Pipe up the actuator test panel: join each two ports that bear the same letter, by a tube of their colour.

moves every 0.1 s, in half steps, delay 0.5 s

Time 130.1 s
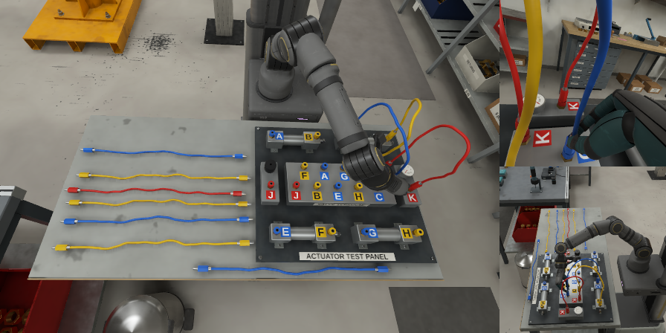C563 R602639312529587541582499443000t513532604i513547606m506538553e537586377

hold
Rt502522490i504477489
Rt501517493i503482492
R500498502t501512496i502487495m500500501
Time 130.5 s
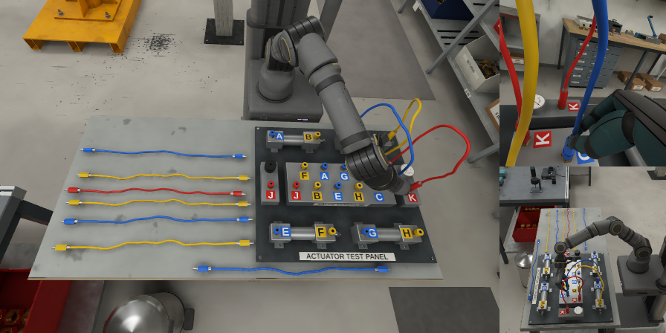C563 R602638312528587541582501443000t513532605i513547606m506538553e537586377

R500502502t500508498i500491497m500499503
R498508502m500499504
R498512500
R498516500t502510497m500500502
R498516500t502511496i502490496
R498516500t502512496i502488496
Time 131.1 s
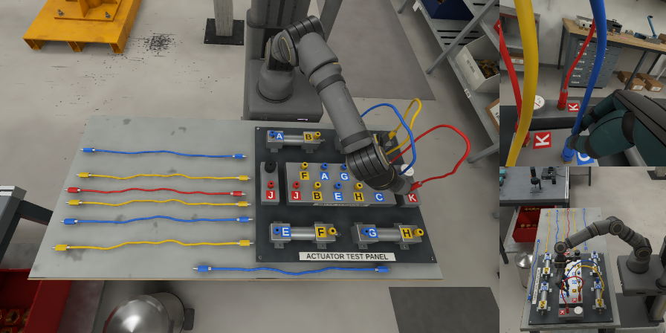C563 R602638312528587541582500443000t512531605i514547606m506537554e537586377

Rt502513496
Rt502514495i502486495
Rt502515494i502486494m500500499
Rt502517494i502485494
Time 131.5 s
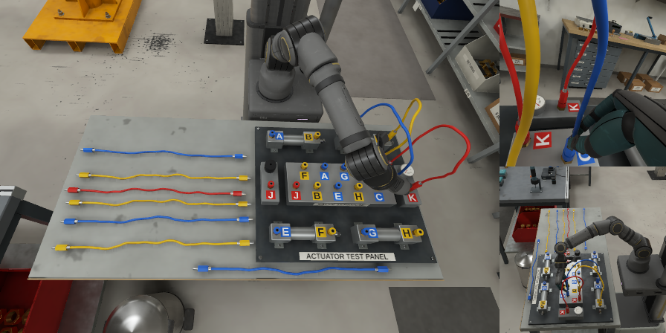C563 R602638312529587541582500443000t512532605i514547606m506537557e537586377

R498516500i503484493
R498520500t502519493i503483493m500500499
R498528500t503520492i504482492
R500532500
R502534500t503522491i503480491m500501499
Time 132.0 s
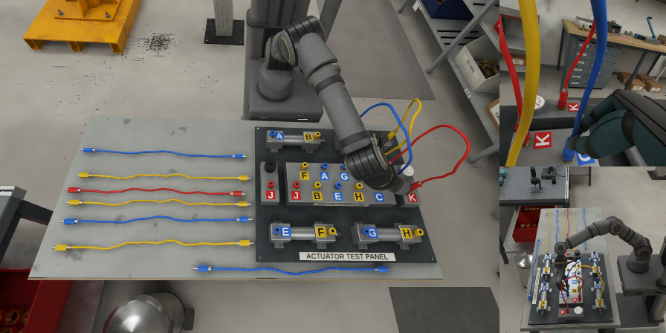C563 R602638312529587541582500443000t512531605i513546606m506537557e537586377

R502538500
R500540502t503524490i504478490m500500498
R498542504
R498538504t503526489i504477488m500500499
R498522504t503527488i504476487m500501499
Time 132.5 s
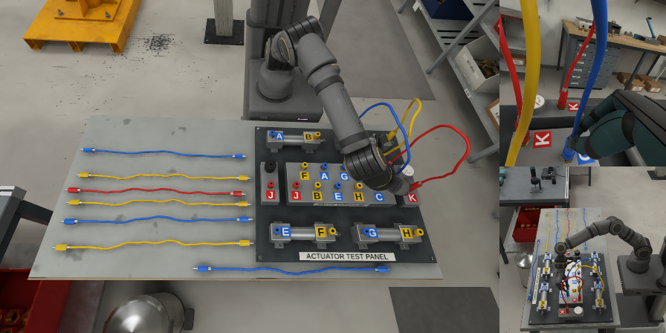C563 R602639312529587541582499443000t512531605i514546605m506537556e537586377

R500504502
R500494502
R500488502
R500490502
